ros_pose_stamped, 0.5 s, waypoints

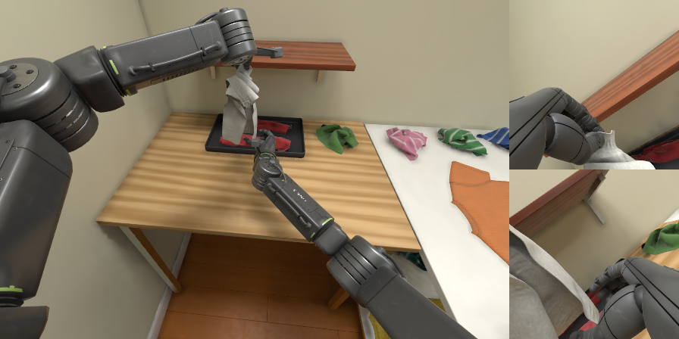R 727 68 1021, 71 68 -18, 69 -72 0, 50, tips 13 8 105, 17 71 105, 3 71 105, -11 71 102, -23 72 92. L 722 87 1242, 48 0 -88, -87 -14 -48, 0, tips 14 -40 101, 16 -48 105, 3 -47 104, -10 -43 102, -23 -45 92. Base. Head 6 45. Camera 137 9 1452, 71 7 -70, 10 -100 0
right_pose: {position: {x: 0.7266, y: 0.0676, z: 1.0206}, orientation: {x: -0.711, y: -0.287, z: -0.596, w: 0.240}}
right_gripper: {position: 0.0497}
right_thumb: {thumb_x: 0.0125, thumb_y: 0.0085, thumb_z: 0.1049}
right_index: {index_x: 0.0175, index_y: 0.0707, index_z: 0.1053}
right_middle: {middle_x: 0.0032, middle_y: 0.0709, middle_z: 0.1053}
right_ring: {ring_x: -0.0107, ring_y: 0.0709, ring_z: 0.1021}
right_little: {little_x: -0.0234, little_y: 0.0724, little_z: 0.0918}
left_pose: {position: {x: 0.7225, y: 0.0870, z: 1.2422}, orientation: {x: -0.732, y: 0.634, z: -0.190, w: 0.162}}
left_gripper: {position: 0.0000}
left_thumb: {thumb_x: 0.0137, thumb_y: -0.0402, thumb_z: 0.1010}
left_index: {index_x: 0.0164, index_y: -0.0481, index_z: 0.1050}
left_middle: {middle_x: 0.0031, middle_y: -0.0470, middle_z: 0.1042}
left_ring: {ring_x: -0.0105, ring_y: -0.0426, ring_z: 0.1020}
left_little: {little_x: -0.0226, little_y: -0.0449, little_z: 0.0918}
base: {forward: 0.0000, left: 0.0000, turn_left: 0.000}
head: {pan: 0.098, tilt: 0.779}

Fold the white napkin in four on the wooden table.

right_gripper: {position: 0.0413}
right_thumb: {thumb_x: 0.0121, thumb_y: 0.0123, thumb_z: 0.1046}
right_index: {index_x: 0.0174, index_y: 0.0661, index_z: 0.1053}
right_middle: {middle_x: 0.0033, middle_y: 0.0672, middle_z: 0.1053}
right_ring: {ring_x: -0.0107, ring_y: 0.0676, ring_z: 0.1021}
right_little: {little_x: -0.0234, little_y: 0.0689, little_z: 0.0918}
left_thumb: {thumb_x: 0.0162, thumb_y: -0.0583, thumb_z: 0.0908}
left_index: {index_x: 0.0165, index_y: -0.0322, index_z: 0.0981}
left_middle: {middle_x: 0.0043, middle_y: -0.0416, middle_z: 0.1018}
left_ring: {ring_x: -0.0105, ring_y: -0.0434, ring_z: 0.1020}
left_little: {little_x: -0.0226, little_y: -0.0448, little_z: 0.0918}
base: {forward: 0.0002, left: 0.0000, turn_left: 0.000}
head: {pan: 0.097, tilt: 0.781}
